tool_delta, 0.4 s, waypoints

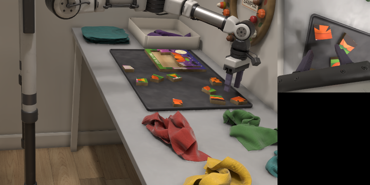R 426 607 1510, 0 100 0, -68 0 -73, 62. Base. Camera 663, 4 41 91, 99 -11 0

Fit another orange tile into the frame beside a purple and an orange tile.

R541515508501501509500
